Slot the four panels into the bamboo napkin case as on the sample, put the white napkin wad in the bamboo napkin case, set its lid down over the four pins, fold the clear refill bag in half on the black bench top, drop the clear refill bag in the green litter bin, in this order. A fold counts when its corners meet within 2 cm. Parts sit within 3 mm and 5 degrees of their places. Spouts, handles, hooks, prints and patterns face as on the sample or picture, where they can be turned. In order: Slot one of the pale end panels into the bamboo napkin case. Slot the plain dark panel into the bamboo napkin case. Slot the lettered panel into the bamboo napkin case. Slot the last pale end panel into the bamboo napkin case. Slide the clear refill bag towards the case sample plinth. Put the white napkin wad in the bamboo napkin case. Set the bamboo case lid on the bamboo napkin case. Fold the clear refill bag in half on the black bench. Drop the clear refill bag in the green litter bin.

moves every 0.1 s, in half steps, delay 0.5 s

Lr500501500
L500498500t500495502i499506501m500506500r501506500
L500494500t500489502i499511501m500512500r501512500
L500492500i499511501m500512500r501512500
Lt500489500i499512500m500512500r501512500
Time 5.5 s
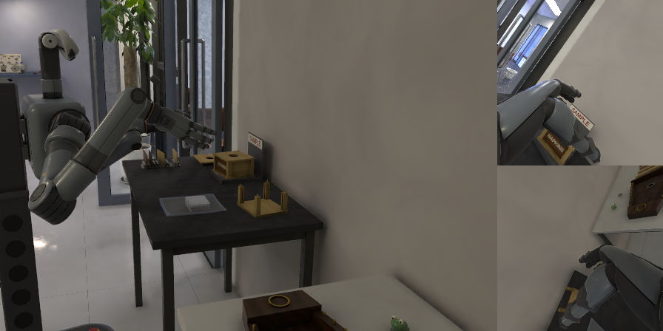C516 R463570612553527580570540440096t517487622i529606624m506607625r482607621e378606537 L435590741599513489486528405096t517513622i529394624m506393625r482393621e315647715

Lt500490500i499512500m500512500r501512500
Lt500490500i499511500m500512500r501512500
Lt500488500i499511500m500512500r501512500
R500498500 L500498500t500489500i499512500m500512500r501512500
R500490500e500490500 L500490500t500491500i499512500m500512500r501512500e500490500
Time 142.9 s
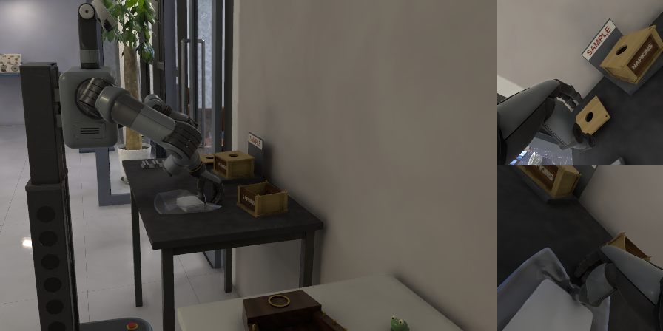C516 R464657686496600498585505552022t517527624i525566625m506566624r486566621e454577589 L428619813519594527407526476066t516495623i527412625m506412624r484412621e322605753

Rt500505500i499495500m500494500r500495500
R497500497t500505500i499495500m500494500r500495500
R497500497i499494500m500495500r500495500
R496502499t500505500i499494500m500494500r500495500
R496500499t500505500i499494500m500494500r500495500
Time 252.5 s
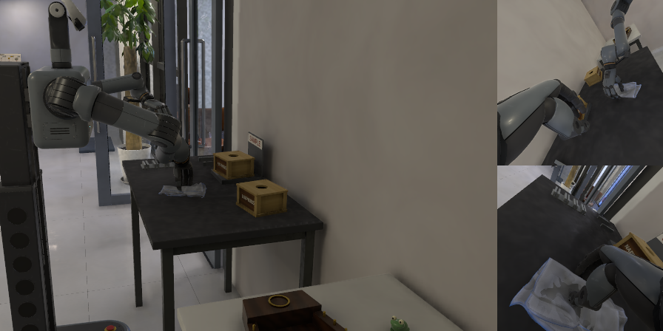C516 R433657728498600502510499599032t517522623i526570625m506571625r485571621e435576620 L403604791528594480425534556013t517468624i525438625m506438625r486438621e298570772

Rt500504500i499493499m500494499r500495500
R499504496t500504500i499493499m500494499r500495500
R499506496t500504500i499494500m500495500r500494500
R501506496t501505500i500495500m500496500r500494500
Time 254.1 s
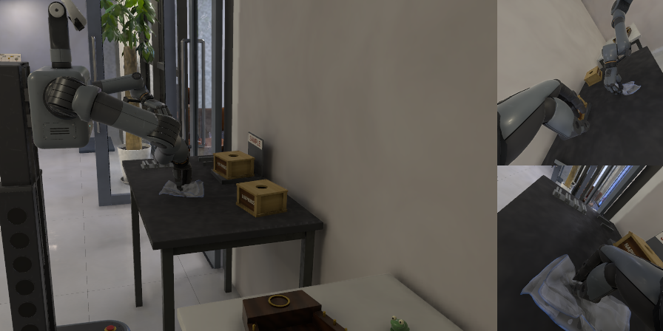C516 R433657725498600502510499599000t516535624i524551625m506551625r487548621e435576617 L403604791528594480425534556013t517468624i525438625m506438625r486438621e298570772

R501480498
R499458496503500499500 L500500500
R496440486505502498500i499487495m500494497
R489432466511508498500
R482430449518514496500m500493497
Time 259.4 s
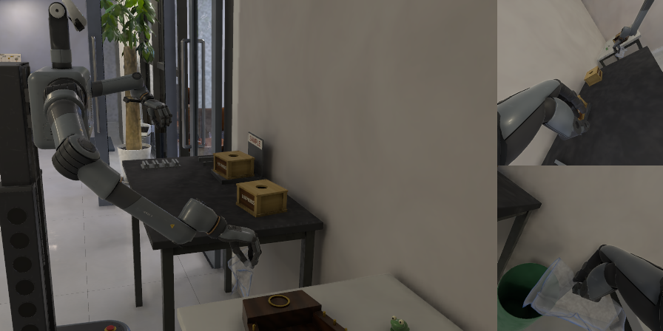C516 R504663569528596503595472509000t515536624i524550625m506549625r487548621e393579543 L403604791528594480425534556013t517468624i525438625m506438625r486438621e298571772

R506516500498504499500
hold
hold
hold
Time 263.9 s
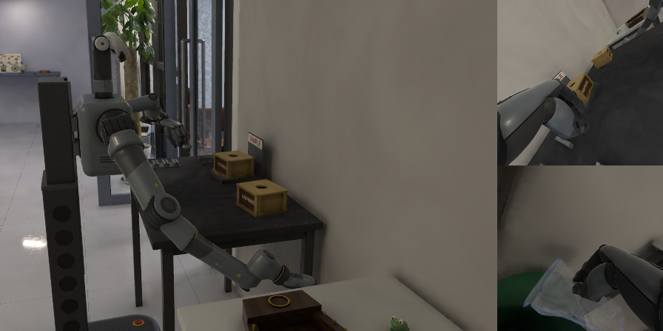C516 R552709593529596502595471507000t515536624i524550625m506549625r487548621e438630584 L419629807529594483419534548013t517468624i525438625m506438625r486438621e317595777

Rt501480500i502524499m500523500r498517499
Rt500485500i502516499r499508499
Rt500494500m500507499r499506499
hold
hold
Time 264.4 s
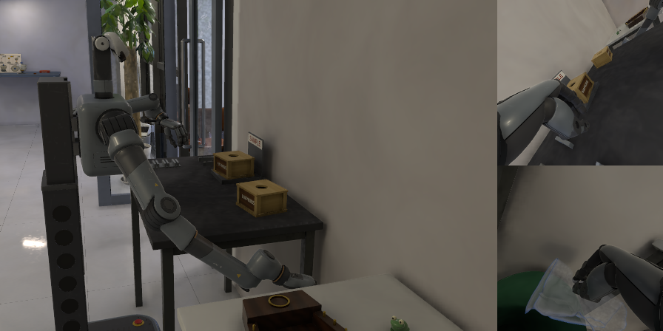C516 R552709593529596502595471507002t517536623i524554626m506555625r487558622e438630584 L419629807529594483419534548013t517468624i525438625m506438625r486438621e317595777

Rr500502500
hold
hold
hold
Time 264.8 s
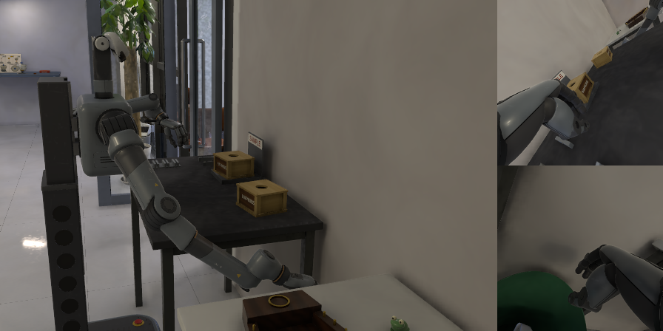C516 R552709593529596502595471507040t517518624i526575625m506575625r485573621e438630584 L419629807529594483419534548013t517468624i525438625m506438625r486438621e317595777

hold
hold
hold
hold
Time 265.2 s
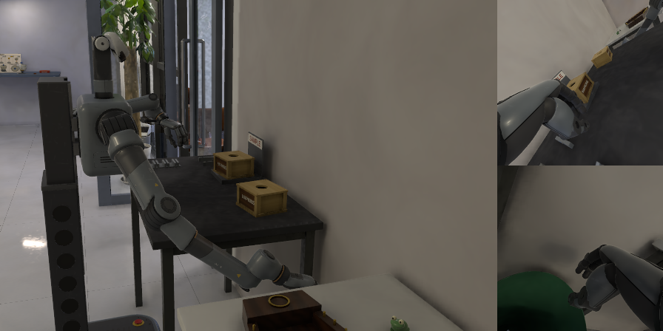C516 R552709593529596502595471507040t517518624i526575625m506575625r485575621e438630584 L419629807529594483419534548013t517468624i525438625m506438625r486438621e317595777

hold
hold
hold
hold
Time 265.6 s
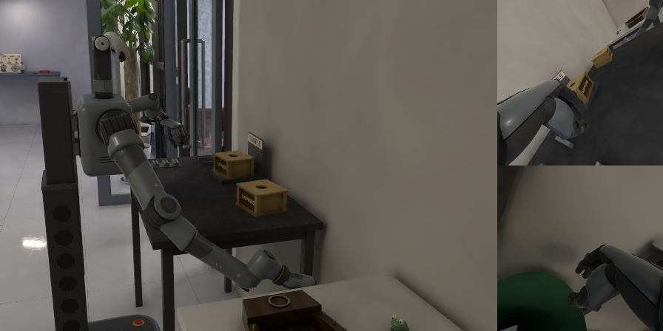C516 R552709593529596502595471507040t517518624i526575625m506575625r485575621e438630584 L419629807529594483419534548013t517468624i525438625m506438625r486438621e317595777

R495492496t500499500i500502500m500501500r500501500 L498496499t500501500i500499500m500499500r500499500
R487482493t500493500i501507500m500507500r499507500 L496494499t500507500i501493500m500493500r499493500
R478468486t500488500i501512500m500512500r499512500 L492490497t500513500i501488500m500488500r499490500
R468456482t500487500i501513500m500513500r499513500 L491486497t500515500i501486500m500486500r499489500
R461446478e475438421 L491484497i501490500m500490500r499490500
R457444476e475432427 L491486497
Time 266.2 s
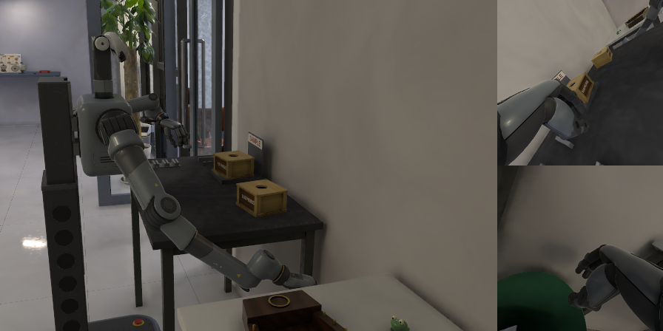C516 R552709593529596502595471507040t517518624i526575625m506575625r485575621e438630584 L419629807529594483419534548013t517468624i525438625m506438625r486438621e317595777

R457442476t500498500e472432437 L492486497
R457442478e471434445 L492486497
R461446480e471440456 L494488498
R464450481e472446465 L496492499
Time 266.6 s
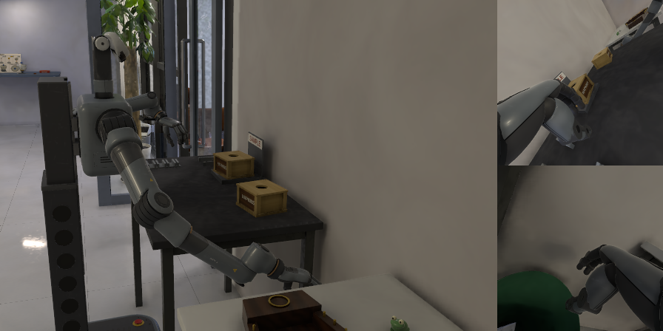C516 R546700589529596502595471507066t517506624i527589625m506589625r484589621e433620568 L417627806530594483419534548042t517482624i526424625m506424625r485426621e316595776

R476464485e481458476 L498496499
R484478490e490472486
Re496486494
R498498499
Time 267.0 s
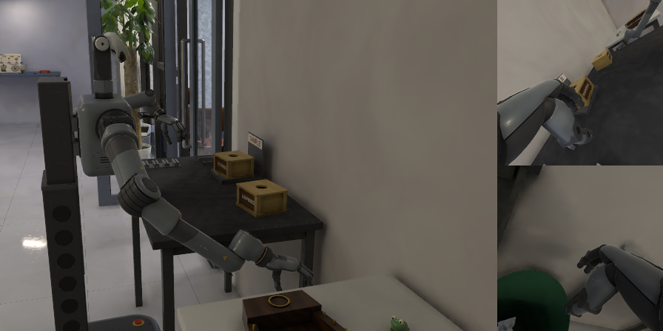C516 R536687584529596502595471507070t517504624i527590625m506590625r484590621e426605555 L416624806530594483419534548046t517484624i526422625m506422625r485422621e314595775

hold
hold
hold
hold
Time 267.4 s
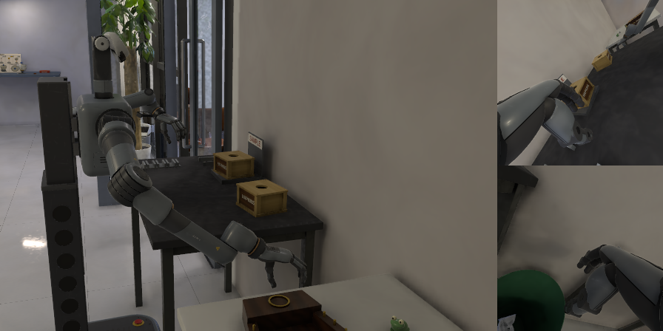C516 R532682582529596502595471507070t517503624i527590625m506590625r484590621e423599552 L415623806529594483419534548046t517485624i526422625m506422625r485422621e314595775

hold
hold
hold
hold
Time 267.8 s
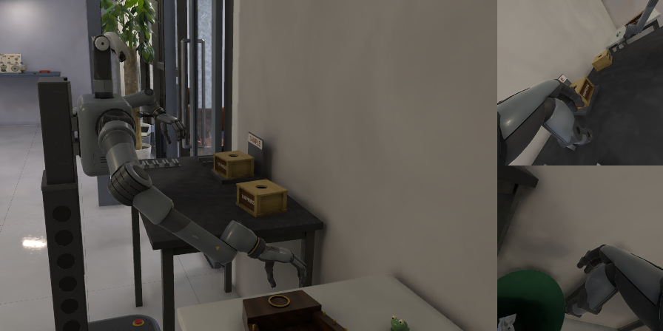C516 R532682582529596502595471507070t517503624i527590625m506590625r484590621e423599552 L415623806529594483419534548046t517485624i526422625m506422625r485422621e314595775

hold
hold
hold
hold
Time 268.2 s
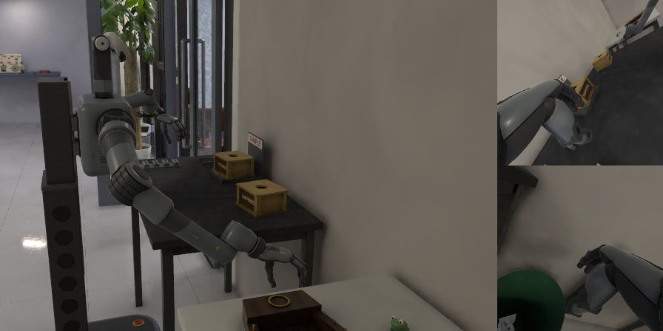C516 R532682582529596502595471507070t517503624i527590625m506590625r484590621e423599552 L416623806529594483419534548046t517485624i526422625m506422625r485422621e314595775

done
